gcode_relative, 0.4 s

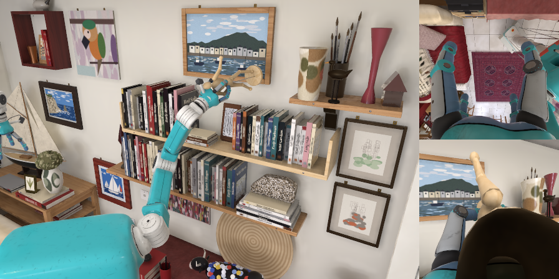R 288 -605 1200, 43 -78 46, -43 -62 -65, 20, tips 0 -15 120, 14 0 122, 0 19 122, -19 0 120. L 458 283 935, 0 0 -100, 0 -100 0, 126, tips 0 73 123, 73 0 123, 0 -73 123, -73 0 123. Camera -906 -246 1450, 90 -23 -36, -24 -97 0

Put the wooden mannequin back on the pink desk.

T1 G91 G1 X51.1 Y70.6 Z-14.7 A-2.3 B0.0 C15.6 S4.8
